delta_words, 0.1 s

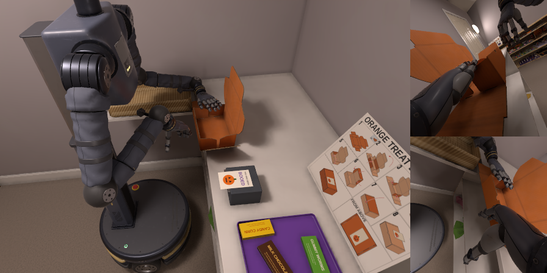R -152 738 791, -4 99 -9, 45 10 89, 96, tips 15 -12 123, 21 101 126, 4 106 125, -13 107 122, -28 105 102. L -15 798 1043, 20 77 -61, -34 64 69, 29, tips 52 -105 74, 27 -143 97, 4 -153 102, -18 -145 97, -42 -124 83. Base. Camera 1602, -2 67 74, 100 3 0

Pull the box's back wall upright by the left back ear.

R away 1 tipaway 0t500500500i500504498m500500500r500500500l500500500 L left 2 down 9 near 1 tipaway 1 tipleft 1 open 2t501502503i500500500m500500500r500500500l498501500 B500500500
